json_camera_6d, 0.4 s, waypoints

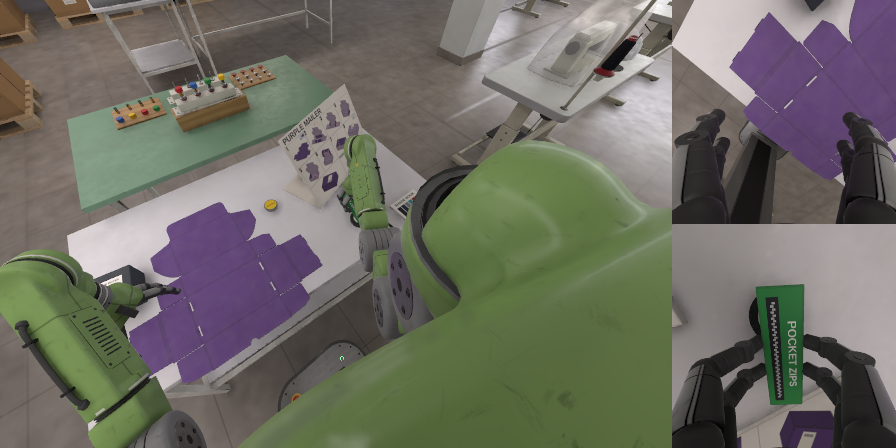R 69 -75 907, 0 56 83, -92 33 -22, 39, tips 18 -28 146, 18 27 145, -18 28 145, -18 -27 146. L -426 220 556, 0 54 84, 22 -82 53, 126, tips 18 74 147, 18 -74 147, -18 -74 147, -18 74 147. Base. Head -39 57. Camera 778, 0 -55 -84
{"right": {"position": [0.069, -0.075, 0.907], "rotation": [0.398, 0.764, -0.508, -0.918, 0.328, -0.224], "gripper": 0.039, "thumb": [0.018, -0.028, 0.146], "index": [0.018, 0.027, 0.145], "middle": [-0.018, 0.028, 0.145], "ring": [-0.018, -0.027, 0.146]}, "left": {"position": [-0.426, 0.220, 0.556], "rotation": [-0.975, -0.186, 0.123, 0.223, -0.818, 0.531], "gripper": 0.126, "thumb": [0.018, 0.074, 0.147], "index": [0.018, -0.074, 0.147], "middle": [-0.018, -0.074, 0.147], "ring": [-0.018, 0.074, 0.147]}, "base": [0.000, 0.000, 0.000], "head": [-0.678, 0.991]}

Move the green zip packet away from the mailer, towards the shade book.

{"right": {"position": [0.122, -0.139, 0.954], "rotation": [0.368, 0.780, -0.505, -0.930, 0.310, -0.199], "gripper": 0.024, "thumb": [0.018, -0.014, 0.142], "index": [0.018, 0.007, 0.139], "middle": [-0.018, 0.006, 0.139], "ring": [-0.018, -0.005, 0.139]}, "left": {"position": [-0.426, 0.221, 0.555], "rotation": [-0.975, -0.187, 0.117, 0.221, -0.819, 0.530], "gripper": 0.126, "thumb": [0.018, 0.074, 0.147], "index": [0.018, -0.074, 0.147], "middle": [-0.018, -0.074, 0.147], "ring": [-0.018, 0.074, 0.147]}, "base": [0.000, 0.000, 0.000], "head": [-0.678, 0.991]}
